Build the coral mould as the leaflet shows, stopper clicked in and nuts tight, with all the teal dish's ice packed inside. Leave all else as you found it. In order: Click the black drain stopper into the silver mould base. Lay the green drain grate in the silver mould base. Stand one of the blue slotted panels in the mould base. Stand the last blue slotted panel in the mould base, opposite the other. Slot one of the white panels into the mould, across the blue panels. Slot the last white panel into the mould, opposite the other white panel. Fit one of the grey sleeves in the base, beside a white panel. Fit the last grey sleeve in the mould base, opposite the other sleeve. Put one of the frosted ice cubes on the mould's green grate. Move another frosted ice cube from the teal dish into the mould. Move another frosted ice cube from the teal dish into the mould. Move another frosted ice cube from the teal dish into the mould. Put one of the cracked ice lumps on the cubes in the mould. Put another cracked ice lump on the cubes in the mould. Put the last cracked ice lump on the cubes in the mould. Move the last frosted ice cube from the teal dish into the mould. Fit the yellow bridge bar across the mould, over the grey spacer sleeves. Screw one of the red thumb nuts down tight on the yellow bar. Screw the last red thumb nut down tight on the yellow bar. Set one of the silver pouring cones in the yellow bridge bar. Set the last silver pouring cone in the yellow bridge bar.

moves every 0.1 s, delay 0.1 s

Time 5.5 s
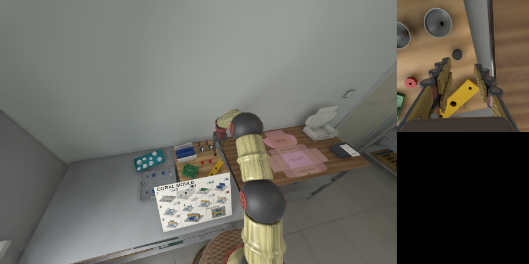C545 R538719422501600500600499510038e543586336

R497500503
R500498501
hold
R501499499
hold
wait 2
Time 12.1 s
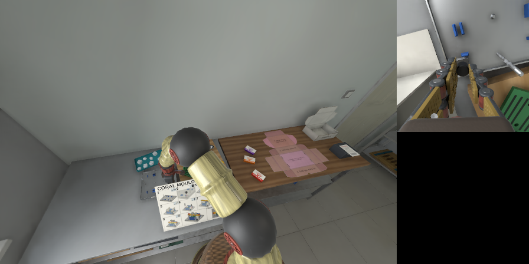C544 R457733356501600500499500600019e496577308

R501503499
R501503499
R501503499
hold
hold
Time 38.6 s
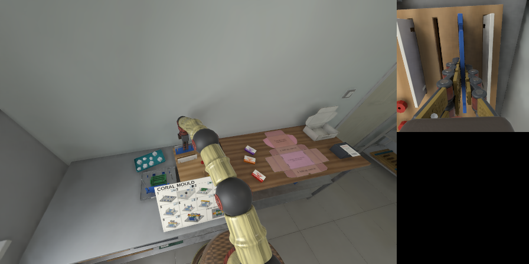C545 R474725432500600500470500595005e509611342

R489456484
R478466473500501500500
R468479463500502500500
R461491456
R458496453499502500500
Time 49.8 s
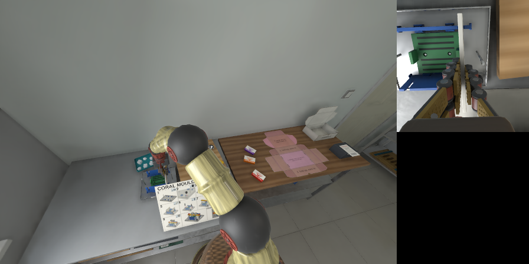C544 R445717369500600500597500523005e495575309

R501508499
R501507498
R502509498
R502513499
R501515500
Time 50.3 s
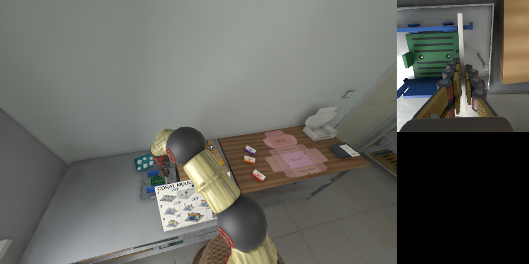C544 R445724368500600500597500523005e494579311

R501513499
R501508499
R501502499
hold
hold
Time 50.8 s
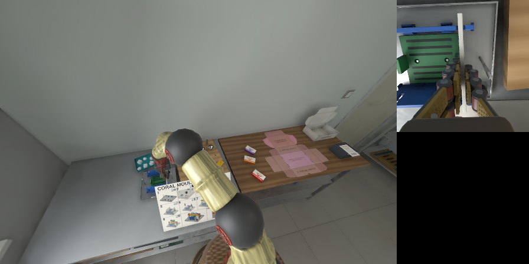C544 R445729368500600501597500523005e492582313

R501499499500501500510
R501498499
hold
hold
hold
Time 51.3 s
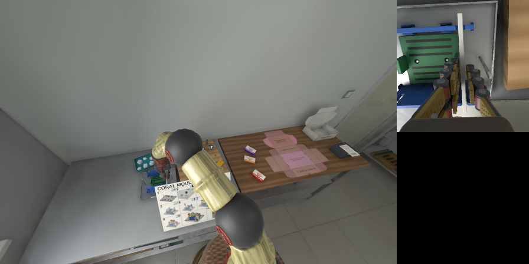C544 R445729368500600501598500522015e492583313

hold
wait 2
R501494499
R501488499
R501475499
R502465500500500500504
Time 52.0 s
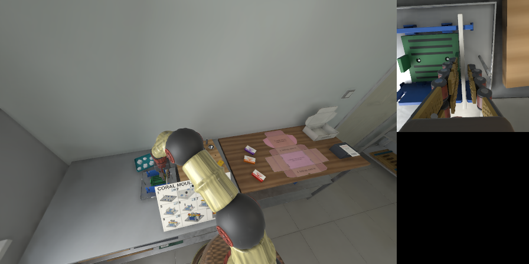C545 R445724368500600501598500522016e493579311

R503462504500502500500
R505469509500506500500
R508481523500514500500
R512492537499522500500
R516498551499529500500
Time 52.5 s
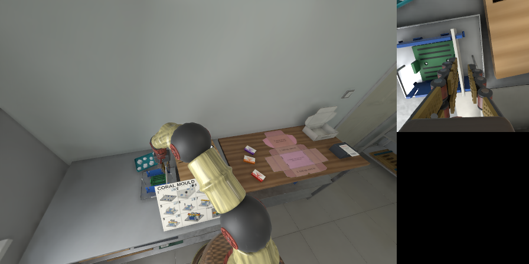C544 R447712376500600501600500507020e497574311

R519500558500533500500
R520501560501535500500
R520502559501535500500
R520504560501536500500
R520506560501536500500
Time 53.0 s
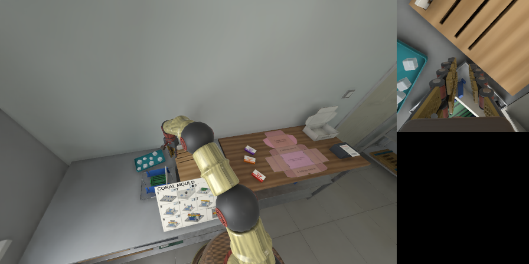C545 R456713407500600499585499448020e501587326

R519509558501534500500
R518509555501532500500
R515510546501527500500
R512509536502521500500
R509507524502515500500
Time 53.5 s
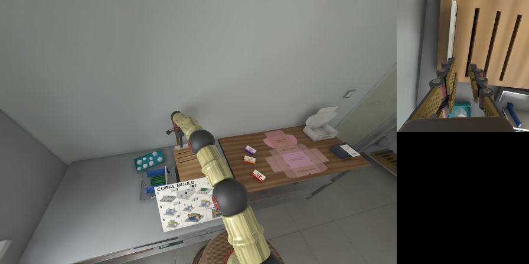C545 R465719435500600499543499410020e505612342

R506505515501510500500
R504504507501506500500
R502503502
hold
R501498498
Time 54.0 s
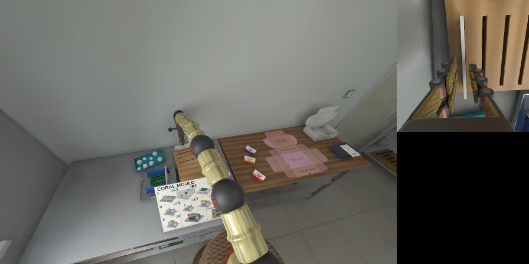C545 R467722442500600500530499405020e506624347

hold
hold
R503500497
R504503497
R503508497
R502513497
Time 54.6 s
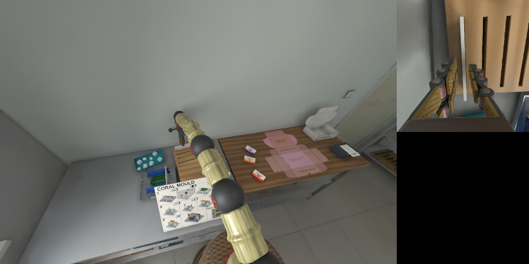C545 R467723442500600500530500405020e506624347

R501516497
R501515498500500501480
R502510497
R503504498
R502500498
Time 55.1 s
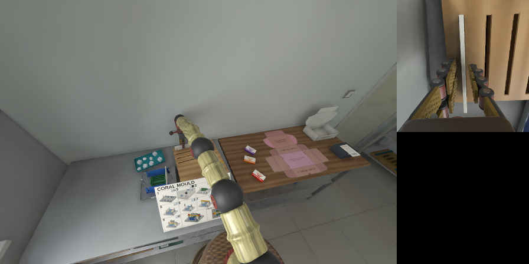C545 R467731441500600500530500405020e506629348

hold
R501498497
hold
hold
hold
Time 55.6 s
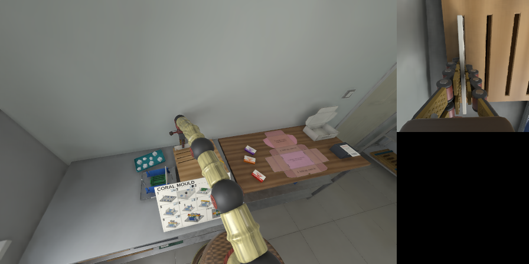C545 R467732442500600500530500405005e506630348

R502494497
R502488497
R501474498
R500461497
R497452491500496500500
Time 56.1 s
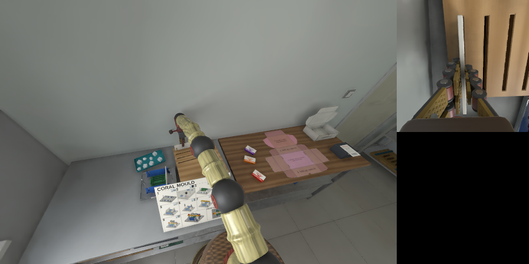C545 R467725441500600500530500405005e507626347

R492452481500492500500
R483461469500485500500
R475472458500479499500
R469486449500474499500
R466493446499472500500
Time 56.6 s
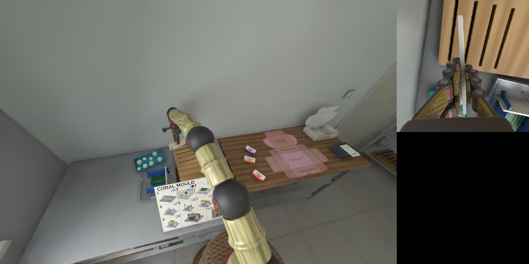C545 R458706427500600501554501416005e503603338

R467498444499472500500
R467498445499472500500
R466498444499471500500
R466498444499471501500
R466498445499471501500
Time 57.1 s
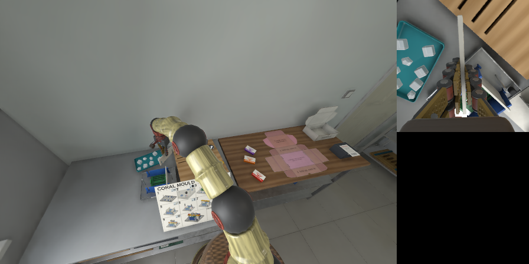C545 R439706398501600501589500455005e495588323

R466498446499472500500
R467500447500473500500
R469501450500474500500
R475501457499478501500
R480502466499482501500
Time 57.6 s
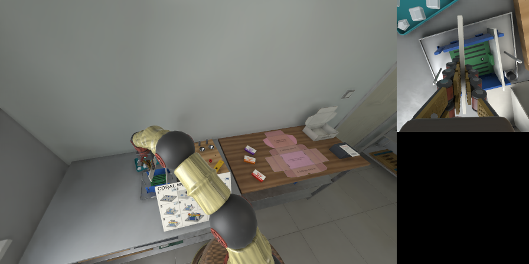C544 R421707371501600501600499504005e487581309

R487502476499488500500
R491501485500492500500
R496500492500495501500
R499500495
Re493504505
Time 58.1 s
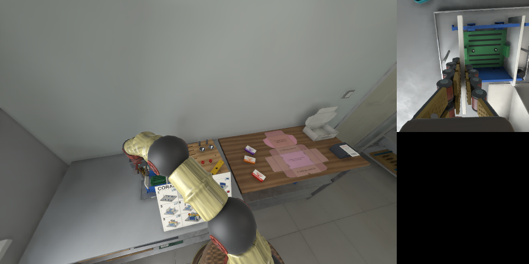C544 R416709362500600500598500522005e483581304

R501498498
hold
hold
hold
R501501499
R501505498
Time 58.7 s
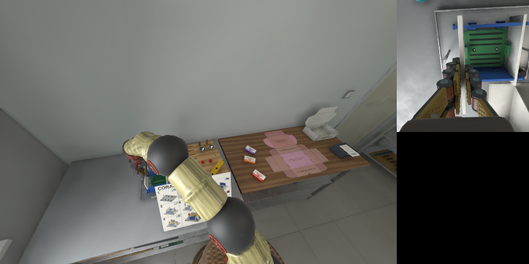C544 R415709362500600500598500522005e483580304

R501506498
R501505499
R502507499
R502510499
R502512499
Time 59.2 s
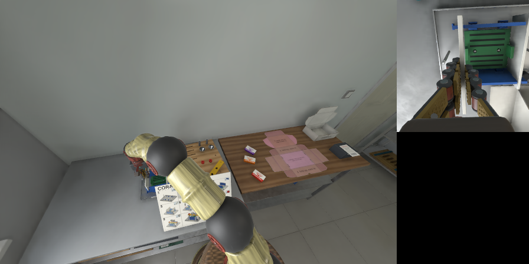C544 R415714361500600500598500522005e481582305

R501514499
R501512499
R501508498
R501506499
R502508498
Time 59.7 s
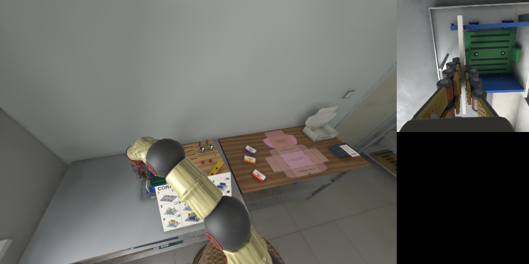C544 R415721361500600500598500522005e480586306

R502512499
R501516499
R501514499
R501508498
R501502498
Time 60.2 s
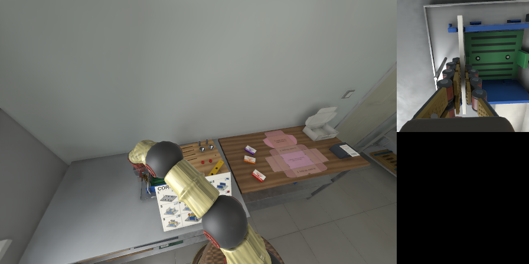C545 R415729361500600500598500522005e478591308

R502499498
hold
hold
R502498499499500499510
hold
R501497498
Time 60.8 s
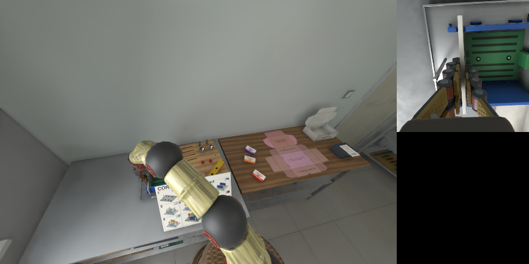C545 R415729361500600500598500522005e477592308

R501497498
hold
hold
hold
hold
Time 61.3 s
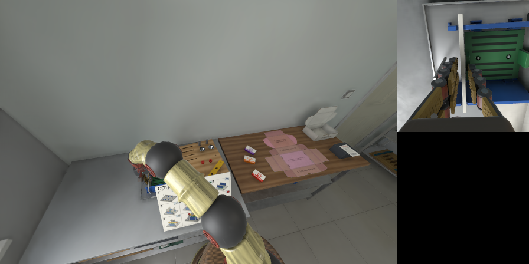C544 R415729361500600500598500522016e477592308

hold
R501493499
R501486499
R501475499
R503469499500500500518
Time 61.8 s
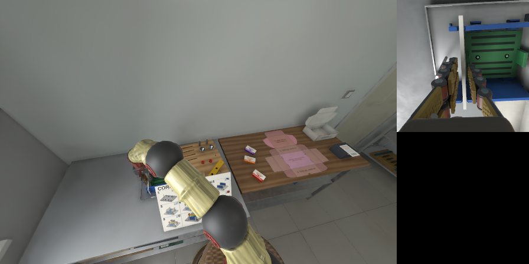C544 R415726361500600500598500522016e478590308

R505472503
R511482509
R522492520500501500500
R532497531
R541499540
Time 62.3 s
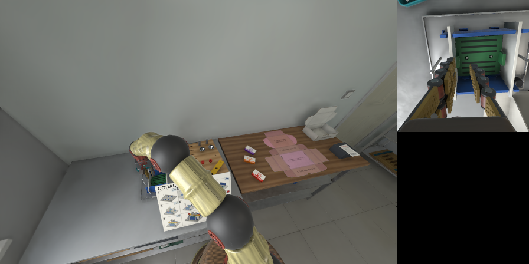C544 R422717368500600500598500521028e483584308

R546498545
R548497546
R548497545
R547498546501501500500
R547499546
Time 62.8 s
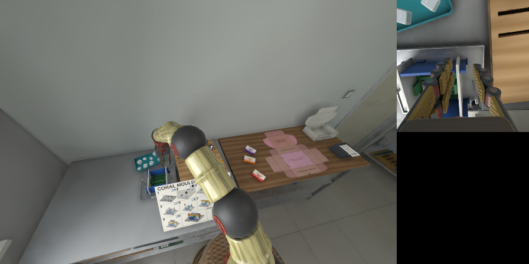C545 R445716392500600500598500521034e494585320

R548500546
R548500546
R548501546
R547501546501501500500
R547502546
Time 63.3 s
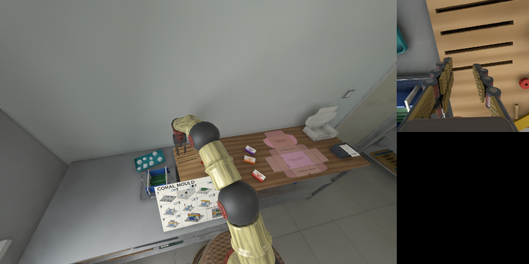C545 R470718417500600500598501520034e507592333

R547502546
R547503545
R544503543
R538503536
R531503529501501499500
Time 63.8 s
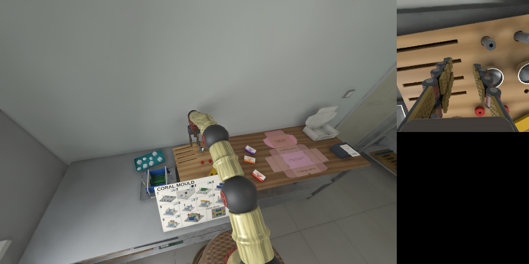C545 R494720441499600499598501519034e519608345

R521501520
R514501512501500500500
R508500506
R505499502
hold
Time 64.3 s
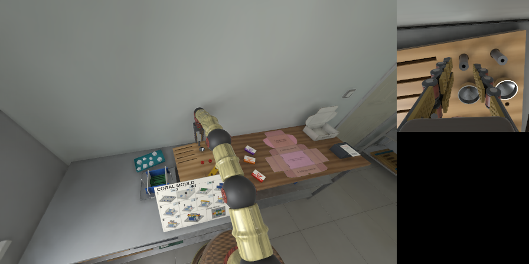C545 R502722450500600500598500519034e524619351

hold
hold
R501500499
R501503499
R501508499
R501511499
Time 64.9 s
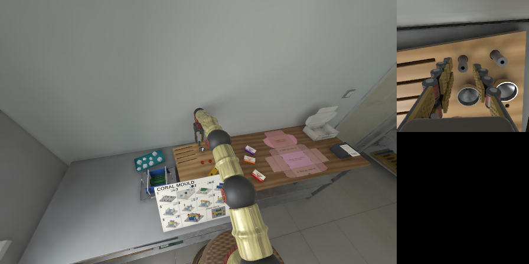C545 R502723450500600500598500519034e524620351

R501513498
R501513498500500500476
R501509498
R502504498
R502500498
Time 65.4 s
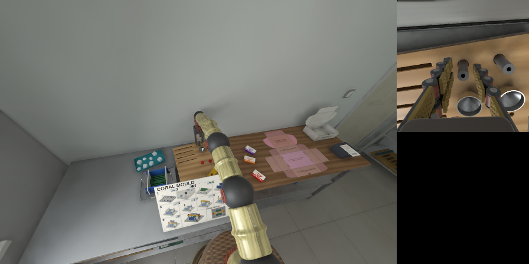C545 R502730450500600500598500519033e524625352

hold
hold
hold
hold
R501498498500500500493
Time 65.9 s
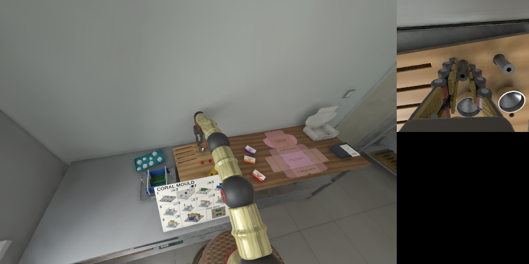C545 R502730451500600500598500519016e524626352

R501498498500500500504
hold
hold
R501494498
R501487497
R501472497
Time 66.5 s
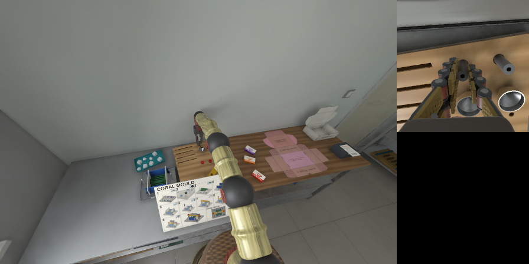C545 R502729450500600500598500519016e524624352

R500459496
R495449492500502500500
R488449485500504500500
R475454474500508500500
R463463463499511500500
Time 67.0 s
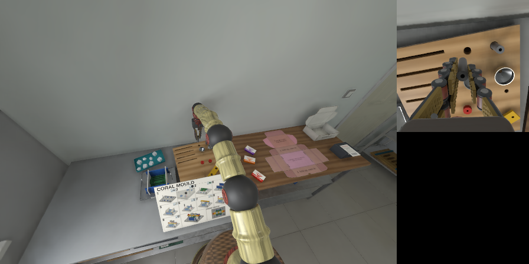C545 R498708446500600501599500515016e523609348

R455477456499513500500
R452489453499514500500
R451497452499514500500
R451498453499514501500
R452498453500514501500
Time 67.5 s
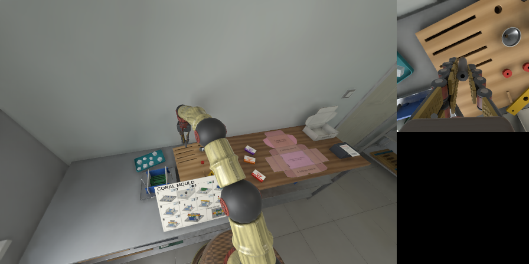C545 R473700424501600501599500490016e513590334

R452497453500514501500
R452497452499514500500
R452498452499514500500
R451499452499514501500
R451498453500514501500
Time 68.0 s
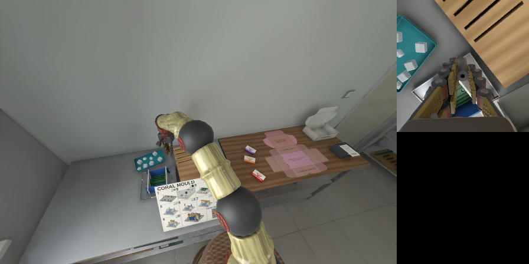C545 R447700399501600501593500464016e500581321

R452498453500514501500
R452497453500514501500
R453498454499514501500
R455498456499513500500
R461499462499512500500
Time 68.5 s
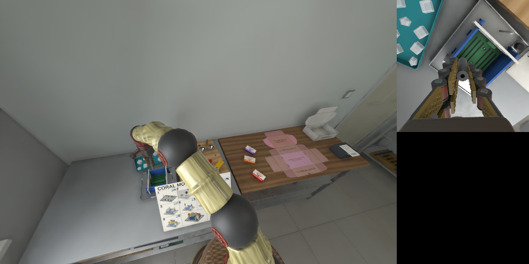C544 R421700375500600501581500441016e488579309

R468500469500510501500
R478502477500507501500
R486503485500504501500
R493505492499502501500
R497505495
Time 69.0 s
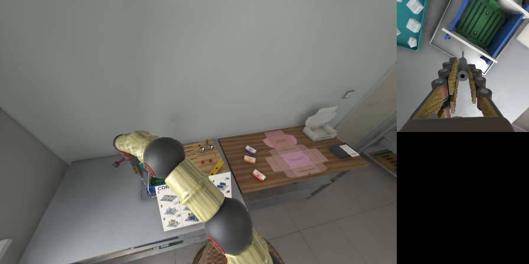C544 R407701362500600501572500431016e480581303

R500503497500501500500
R501501498
hold
hold
hold
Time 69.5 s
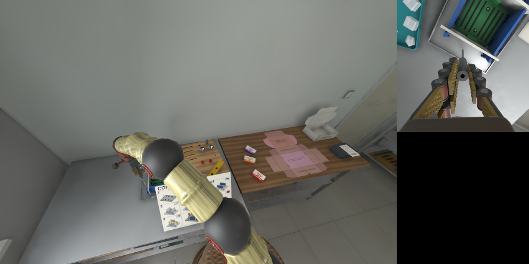C544 R406704361500600500571500430016e479582303

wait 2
R501499499
R502501498
R502503498501500500500
R502504499
R501504499
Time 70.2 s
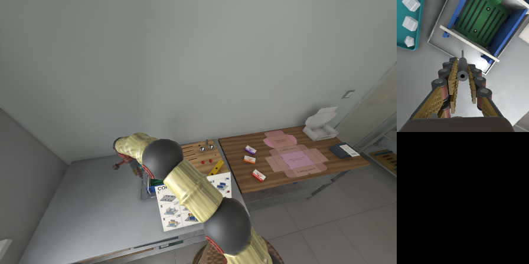C544 R406705361500600501571501430016e479583303

R501504499
R501502499
hold
hold
R502502499
R502507499
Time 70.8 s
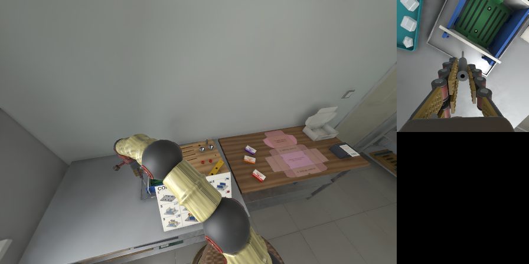C544 R406707361500600501571501430016e478584303

R501515499
R501520499
R501526499
R501527499
R501525499
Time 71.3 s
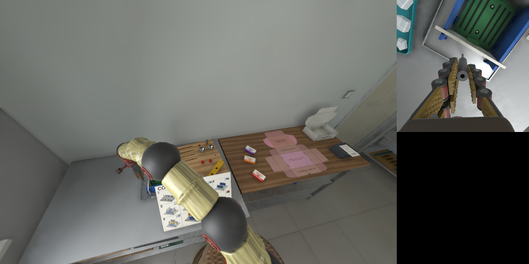C544 R406717361500600501571500430016e476589305

R501521499
R501515499
R501509499
R501503499
hold
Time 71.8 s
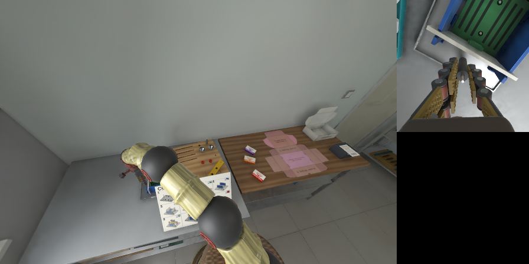C544 R406728361500600501571501430016e473595307

hold
R501497499500500500511
hold
hold
R501497499
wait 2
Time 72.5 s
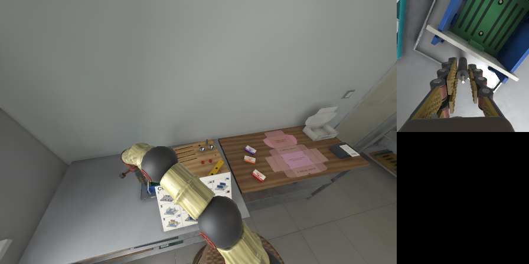C544 R406728361500600501571501430022e473596307

hold
hold
hold
R502493499
R501486499
R501473499
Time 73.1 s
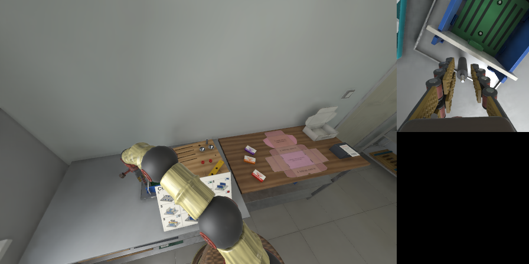C544 R407727361500600501571501430027e474595307

R503463499500500500507
R509463504
R516472512500501500500
R529485523500503500500
R541494533500504500500
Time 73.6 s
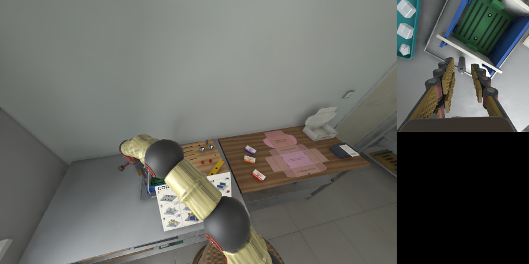C544 R411712365500600501571501429031e479586306

R549498539500504500500
R553499542500504500500
R554499542500505500500
R553499542501505500500
R553500542501505500500
